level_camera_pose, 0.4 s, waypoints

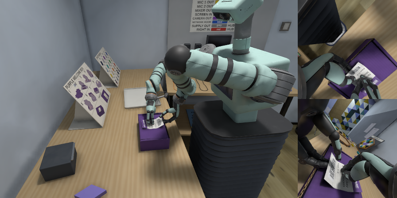R 6 515 685, 1 96 -28, -23 -27 -93, 0, tips 11 39 101, 20 40 105, 3 42 103. L 63 498 694, -89 44 -11, -44 -90 -6, 18, tips 13 -23 104, 18 -56 105, 5 -53 104. Base. Camera 590, -1 48 88, 100 2 0
R501629421501596472477473407000t500500500i500500500m500500500 L516625423411544489456410494018t500500500i500500500m500500500 B500500500

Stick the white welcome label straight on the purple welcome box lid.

R501631421502596473476474406000t500497500i500501500m499500502 L518625423411544489456410495027i500501501m499484503
